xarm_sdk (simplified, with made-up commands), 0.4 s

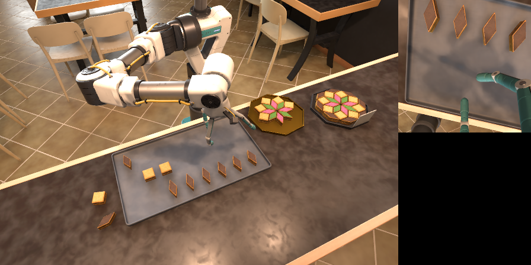R 491 -187 75, -9 4 -99, -35 -94 -1, 121, tips 0 -138 177, 27 15 200, -27 16 200. Base. Camera 950 -452 721, -59 26 -77, 44 90 -4
arm.set_servo_cartesian([491.3, -187.0, 75.2, -179.6, 5.8, -20.4])
arm.set_gripper_position(587)
arm.move_thumb(0.0, -137.8, 177.3)
arm.move_index(27.1, 15.4, 199.7)
arm.move_middle(-27.2, 15.5, 199.9)
base.move(0.0, 0.0, 0.0)

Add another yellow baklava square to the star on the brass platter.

arm.set_servo_cartesian([499.8, -322.5, 72.2, -179.9, 1.6, -8.4])
arm.move_thumb(0.0, -137.0, 177.7)
arm.move_index(26.2, 15.0, 200.4)
arm.move_middle(-27.4, 15.6, 199.9)
base.move(0.1, 0.0, 0.0)
